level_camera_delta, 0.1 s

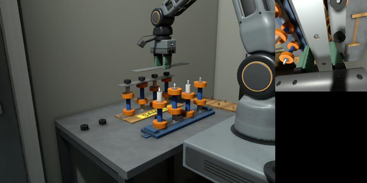R 99 126 924, 0 100 1, -64 -1 77, 35. Base. Camera 1182, -1 25 97, 100 3 0

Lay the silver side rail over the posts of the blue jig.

R514507450499500500465 B500500500
